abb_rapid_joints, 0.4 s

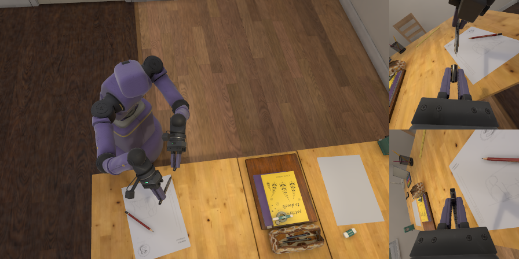R joints 108 45 -36 85 44 -101 -93, 555 -302 130, 73 -20 -65, -67 -37 -64, 10. L joints 86 -10 -35 88 38 -66 154, 516 -167 98, 55 -79 -26, -77 -36 -52, 13. Torso joints 30. Camera 729 -442 1140, -21 39 -90, 80 60 7
T_ROB_R: MoveAbsJ [108.1,45.2,-35.8,85.1,43.9,-101.3,-93.4], vmax, fine, tool0;
T_ROB_R: g_MoveTo 9.7;
T_ROB_L: MoveAbsJ [86.4,-9.7,-35.2,88.4,37.8,-66.0,153.6], vmax, fine, tool0;
T_ROB_L: g_MoveTo 12.8;
Set_torso [30.5];

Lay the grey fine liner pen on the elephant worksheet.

T_ROB_R: MoveAbsJ [110.1,46.8,-38.1,75.1,52.2,-103.7,-115.3], vmax, fine, tool0;
T_ROB_R: g_MoveTo 0.0;
T_ROB_L: MoveAbsJ [87.9,-12.6,-34.9,83.3,39.1,-67.6,155.2], vmax, fine, tool0;
T_ROB_L: g_MoveTo 0.0;
